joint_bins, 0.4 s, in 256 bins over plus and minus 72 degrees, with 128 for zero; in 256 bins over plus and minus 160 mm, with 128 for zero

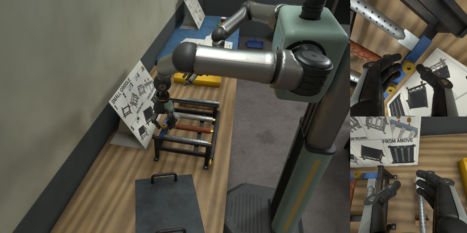R joints 72 66 -93 131 -52 -51 -135, 514 -252 194, 63 2 -77, 4 -100 1, 34, tips 0 -27 145, 23 25 147, 0 25 147, -23 25 147. L joints 96 6 -126 77 -56 13 14, 567 46 112, 0 1 -100, 86 50 0, 33, tips 0 26 145, 23 -24 146, 0 -25 146, -23 -25 146. Torso joints 819. Base. Camera 286 985 933, 18 -76 -62, -97 -23 -1

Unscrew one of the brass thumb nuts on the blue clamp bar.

128 128 128 128 128 128 128 70 128 128 128 128 128 128 128 128 128 128 128 128 128 128 128 128 128 128 43 67 128 128 128 128 128 128 128 128 128 128 128 128 128 128 128 128
